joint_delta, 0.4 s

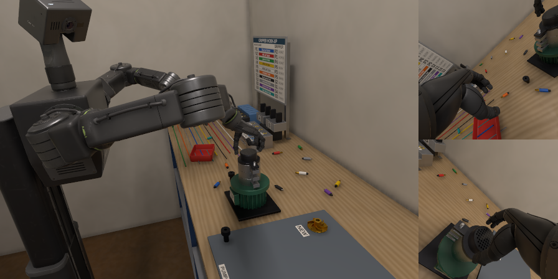R joints 103 19 -110 98 62 -68 88, 562 -2 213, -1 0 -100, 100 1 -1, 67, tips 13 0 104, 20 79 106, 5 80 106, -9 33 55, -18 33 50. L joints 120 77 -121 133 61 -65 64, 452 273 239, 0 -1 -100, -100 0 0, 38, tips 12 -14 104, 20 -65 106, 6 -65 106, -9 -34 55, -18 -33 50. Torso joints 832. Base. Camera 285 -818 604, 17 91 -37, 97 -22 -9

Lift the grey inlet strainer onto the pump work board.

R488492485491484513512470t500511500i500494500m500492500l500500500 L500500500499501501499501t500500500i500499500r500500499l499500499 B500500500
